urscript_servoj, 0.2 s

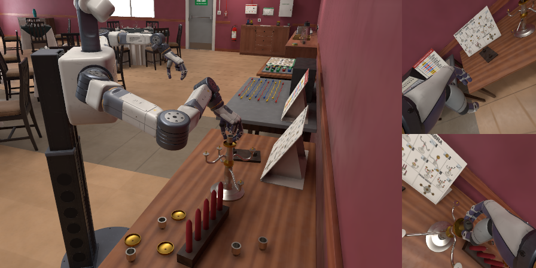R joints 71 45 -72 111 42 -97 86, 572 -208 263, 0 1 -100, 89 -46 0, 23, tips 15 27 124, 24 65 125, 6 65 125, -10 41 57, -22 41 51. L joints 38 105 -32 120 106 -54 -4, 429 400 373, 0 0 -100, -91 42 0, 55, tips 15 -12 125, 24 -82 125, 6 -82 126, -10 -40 66, -21 -39 59. Torso joints 720. Base. Camera 223 -1291 769, 19 90 -40, 98 -20 2
servoj([1.2404, 0.7775, -1.2582, 1.9403, 0.7286, -1.6986, 1.4976]) # right
rq_move(194) # right
set_thumb([0.015, 0.027, 0.124]) # right
set_index([0.024, 0.065, 0.125]) # right
set_middle([0.006, 0.065, 0.125]) # right
set_ring([-0.010, 0.041, 0.057]) # right
set_little([-0.022, 0.041, 0.051]) # right
servoj([0.6715, 1.8242, -0.5568, 2.0927, 1.8507, -0.9405, -0.0766]) # left
rq_move(108) # left
set_thumb([0.015, -0.012, 0.125]) # left
set_index([0.024, -0.082, 0.125]) # left
set_middle([0.006, -0.082, 0.126]) # left
set_ring([-0.010, -0.040, 0.066]) # left
set_little([-0.021, -0.039, 0.059]) # left
set_torso([0.720])
set_base([0.000, 0.000, 0.0000])

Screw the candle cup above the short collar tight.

servoj([1.2565, 0.7052, -1.2727, 1.8895, 0.7171, -1.8494, 1.6760]) # right
rq_move(235) # right
set_thumb([0.018, 0.042, 0.121]) # right
set_index([0.022, 0.057, 0.124]) # right
set_middle([0.005, 0.059, 0.123]) # right
set_ring([-0.011, 0.043, 0.056]) # right
set_little([-0.021, 0.041, 0.051]) # right
servoj([0.6718, 1.8253, -0.5594, 2.0935, 1.8514, -0.9372, -0.0772]) # left
set_little([-0.022, -0.039, 0.059]) # left
set_base([0.000, 0.000, -0.0003])
